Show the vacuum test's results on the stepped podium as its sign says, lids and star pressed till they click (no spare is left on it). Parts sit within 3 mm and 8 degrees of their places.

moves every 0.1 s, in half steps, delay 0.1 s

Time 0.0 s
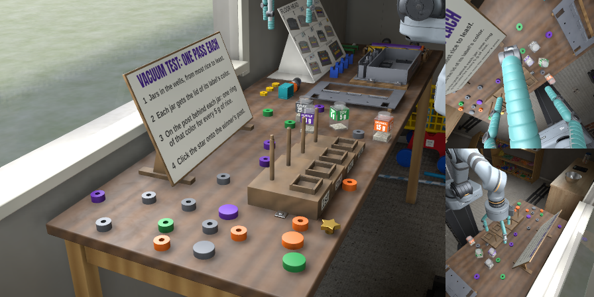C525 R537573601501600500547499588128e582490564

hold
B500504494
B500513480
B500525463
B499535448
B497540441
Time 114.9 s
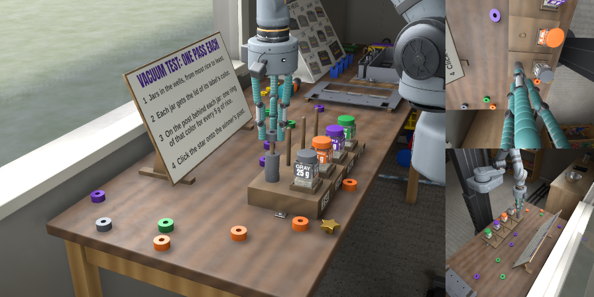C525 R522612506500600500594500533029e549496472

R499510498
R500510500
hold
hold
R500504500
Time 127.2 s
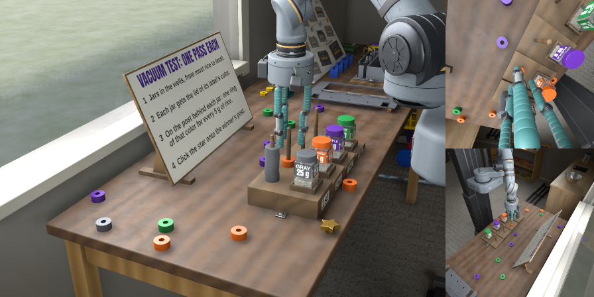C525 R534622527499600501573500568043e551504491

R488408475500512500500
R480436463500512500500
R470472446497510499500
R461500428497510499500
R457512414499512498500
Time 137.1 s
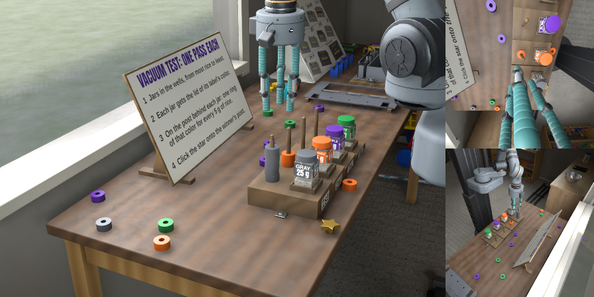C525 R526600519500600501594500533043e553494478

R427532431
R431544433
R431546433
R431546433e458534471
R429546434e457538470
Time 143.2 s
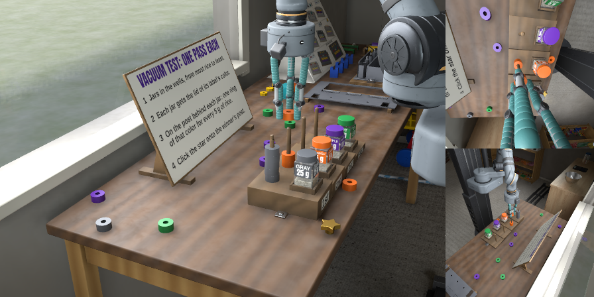C525 R534610527500600499594501533029e554498485

hold
hold
hold
R503510501
R502518499
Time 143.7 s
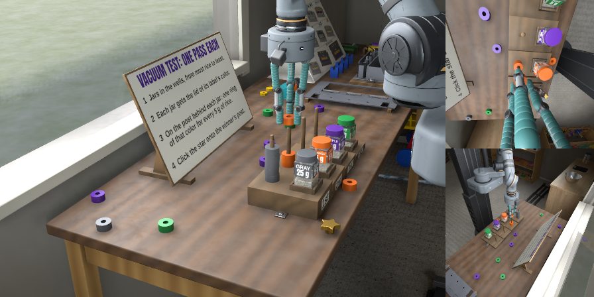C525 R534612527500600500594500533029e553499486

R500522500
R500524500
R500538500
R501554502
R501560502
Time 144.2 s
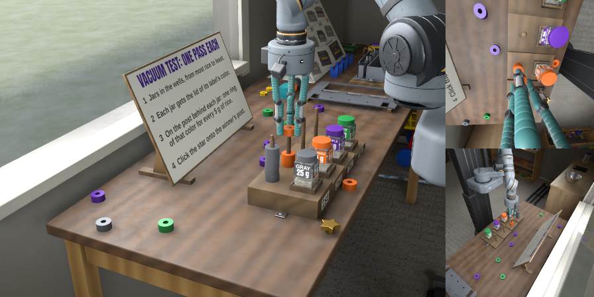C525 R534620527500600500594500533029e552503489

R501556502
R501538502
R501520502
R501508502
hold
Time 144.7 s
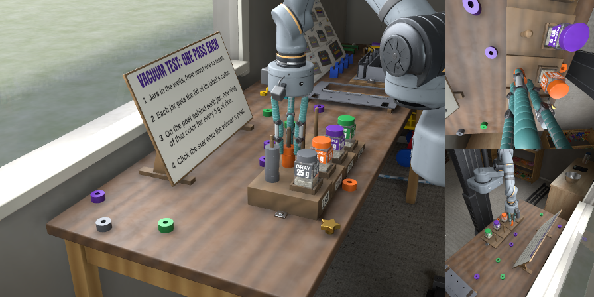C525 R534631527500600500594501533029e550510494

hold
R500500500
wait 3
R501500502500500500514
hold
hold
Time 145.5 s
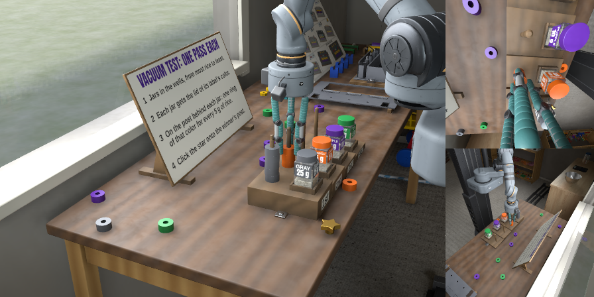C525 R534631527500600500594500533034e550510494

R499500498
R499494498
R500476500
R499450503500504500500
R497416504500514500500
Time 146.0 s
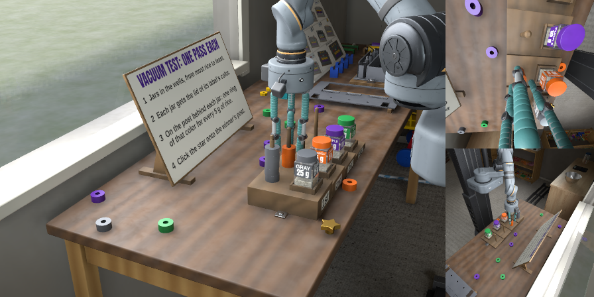C525 R534627527500600500594500533043e550508494

R494402510500522500500
R486414522500524500500
R476450538499524498500
R469504555497526499500
R463552562498528501500
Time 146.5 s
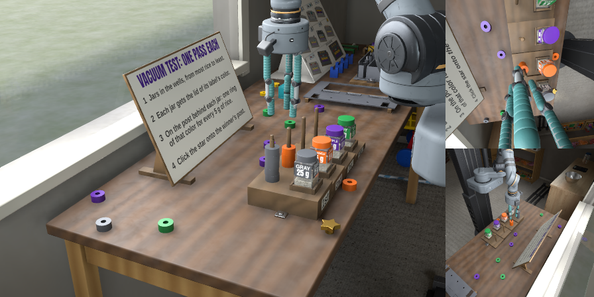C525 R530608534500600500599500513043e552499489

R465582561500532500500
R470596552500534500500
R478604537501532502500
R485600525504528503500e481576535
R493578512504518503500e491558518
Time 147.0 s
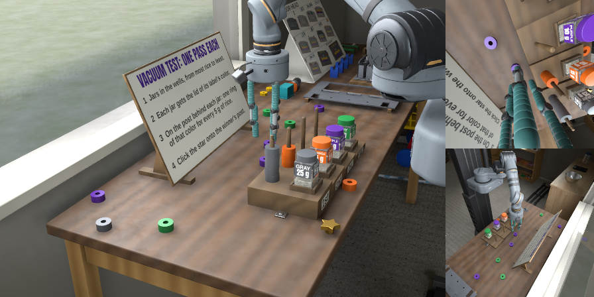C525 R523631547501600498599499484043e543516506

R495550504503508501500
R499524503
hold
hold
hold
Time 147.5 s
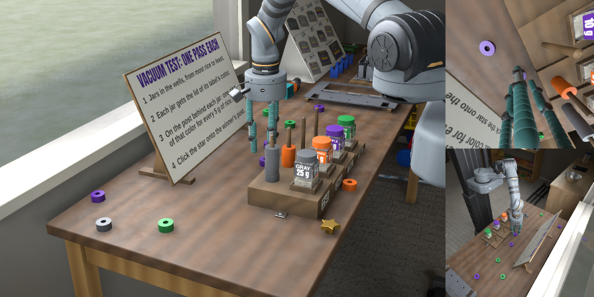C525 R522640548500600500598500478043e541525510

hold
hold
hold
R499500498
hold
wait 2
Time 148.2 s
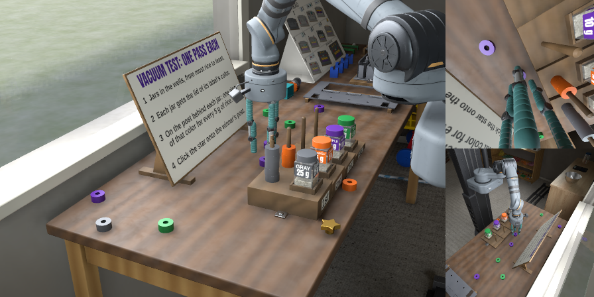C525 R522640548500600500598500478043e541525509

R500510500
R502520499
R502526499
R500526500
R500524500
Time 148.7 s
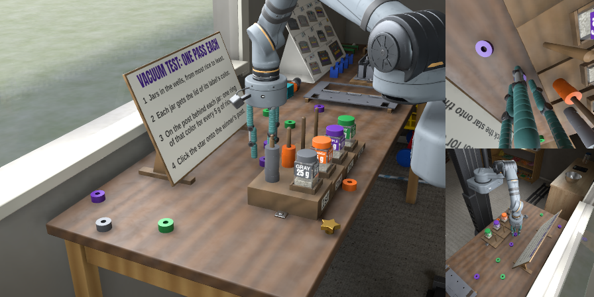C525 R522645547500600500598500478043e541528510

R500520500
R500510500
hold
hold
R500500500500500500480
hold
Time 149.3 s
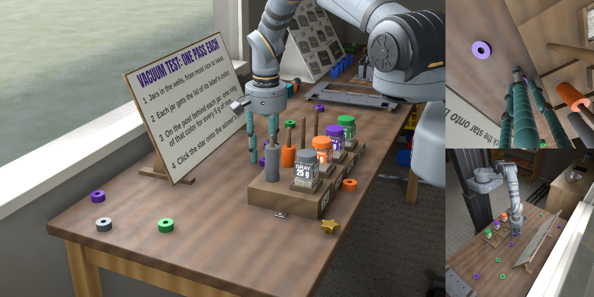C525 R522648547500600500598500478043e540530511

hold
hold
hold
hold
hold
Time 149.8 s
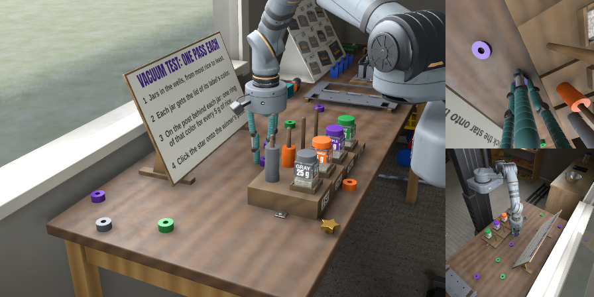C525 R522648547500600500598500478029e540530511

R500500500500500500493
R500498500500500500504
R500482500
R502462499
R505432497500498500500
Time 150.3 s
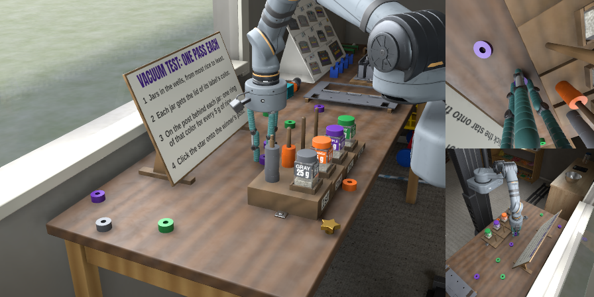C525 R522645547500600500598500478029e541529511

R511408499500496500500
R528400502498492501500
R546406503497490499500
R563416506497490499500
R574426507499492498500
